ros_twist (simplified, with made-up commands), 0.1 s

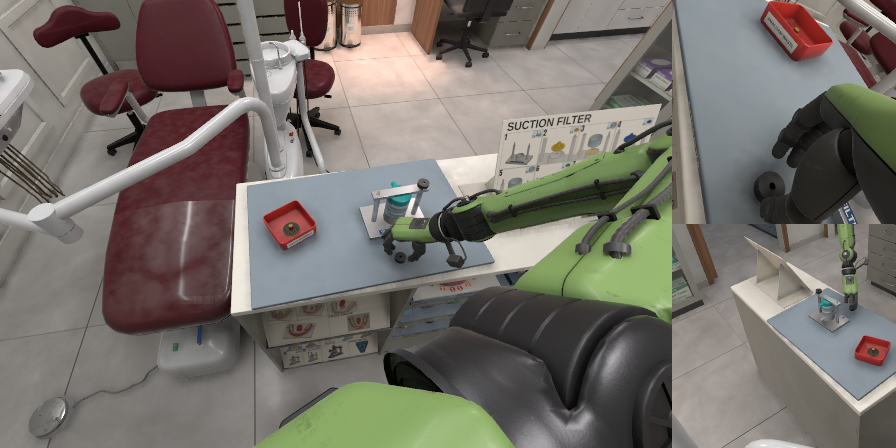R 347 -368 47, 1 0 -100, 87 50 1, 36, tips 15 21 125, 24 72 126, 6 72 125, -10 40 66. Base. Camera 113 -38 681, 50 -30 -81, -52 -86 0

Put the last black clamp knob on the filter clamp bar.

twist: {linear: {x: 0.000, y: 0.000, z: 0.000}, angular: {x: 0.00, y: 0.00, z: 0.00}}
gripper: {position: 0.036}
thumb: {thumb_x: 0.000, thumb_y: 0.000, thumb_z: 0.000}
index: {index_x: 0.000, index_y: 0.000, index_z: 0.000}
middle: {middle_x: 0.000, middle_y: 0.000, middle_z: 0.000}
ring: {ring_x: 0.000, ring_y: 0.000, ring_z: 0.000}
cmd_vel: {linear: {x: 0.000, y: 0.000}, angular: {z: 0.00}}
